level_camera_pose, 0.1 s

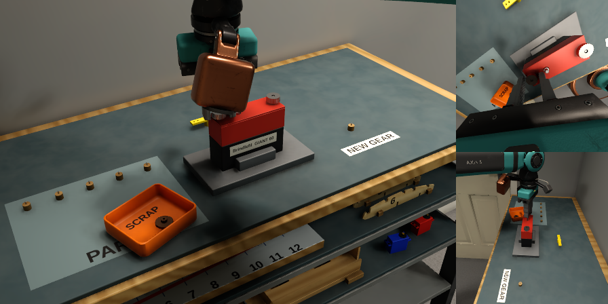R -23 390 692, 0 100 0, 98 0 19, 29. Camera 520, -1 56 83, 100 2 0
R494597423500600500598500519029

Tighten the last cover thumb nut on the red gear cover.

R494598423500600500592500460019
